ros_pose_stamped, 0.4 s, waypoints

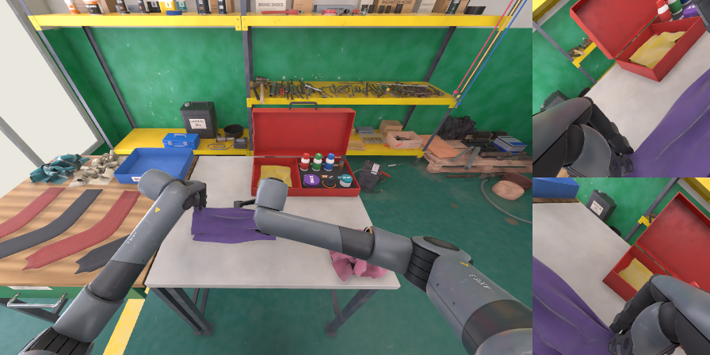R 577 6 912, 1 -1 -100, 100 4 1, 0, tips 16 35 124, 24 52 125, 6 51 126, -14 43 56. L 591 232 916, 0 0 -100, -97 24 0, 0, tips 16 -37 123, 24 -51 125, 6 -49 125, -14 -42 56. Base. Head 0 42. Camera 134 0 1462, 74 0 -67, 0 -100 0
right_pose: {position: {x: 0.5767, y: 0.0061, z: 0.9120}, orientation: {x: 0.693, y: 0.721, z: 0.001, w: 0.007}}
right_gripper: {position: 0.0001}
right_thumb: {thumb_x: 0.0162, thumb_y: 0.0347, thumb_z: 0.1241}
right_index: {index_x: 0.0239, index_y: 0.0519, index_z: 0.1254}
right_middle: {middle_x: 0.0056, middle_y: 0.0506, middle_z: 0.1255}
right_ring: {ring_x: -0.0135, ring_y: 0.0427, ring_z: 0.0563}
left_pose: {position: {x: 0.5905, y: 0.2317, z: 0.9162}, orientation: {x: -0.615, y: 0.789, z: 0.001, w: 0.003}}
left_gripper: {position: 0.0000}
left_thumb: {thumb_x: 0.0157, thumb_y: -0.0374, thumb_z: 0.1234}
left_index: {index_x: 0.0238, index_y: -0.0506, index_z: 0.1250}
left_middle: {middle_x: 0.0056, middle_y: -0.0492, middle_z: 0.1251}
left_ring: {ring_x: -0.0135, ring_y: -0.0425, ring_z: 0.0561}
base: {forward: 0.0000, left: 0.0000, turn_left: 0.000}
head: {pan: 0.001, tilt: 0.734}

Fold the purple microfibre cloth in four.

right_pose: {position: {x: 0.5610, y: 0.0054, z: 0.9328}, orientation: {x: 0.669, y: 0.744, z: -0.001, w: 0.004}}
right_gripper: {position: 0.0000}
right_thumb: {thumb_x: 0.0222, thumb_y: 0.0728, thumb_z: 0.1045}
right_index: {index_x: 0.0219, index_y: 0.0306, index_z: 0.1152}
right_middle: {middle_x: 0.0056, middle_y: 0.0319, middle_z: 0.1127}
right_ring: {ring_x: -0.0134, ring_y: 0.0427, ring_z: 0.0562}
left_pose: {position: {x: 0.5689, y: 0.2321, z: 0.9360}, orientation: {x: -0.597, y: 0.803, z: 0.000, w: 0.004}}
left_thumb: {thumb_x: 0.0221, thumb_y: -0.0731, thumb_z: 0.1052}
left_index: {index_x: 0.0218, index_y: -0.0297, index_z: 0.1150}
left_middle: {middle_x: 0.0056, middle_y: -0.0306, middle_z: 0.1138}
left_ring: {ring_x: -0.0134, ring_y: -0.0425, ring_z: 0.0560}
base: {forward: -0.0001, left: 0.0000, turn_left: 0.000}
head: {pan: -0.001, tilt: 0.734}
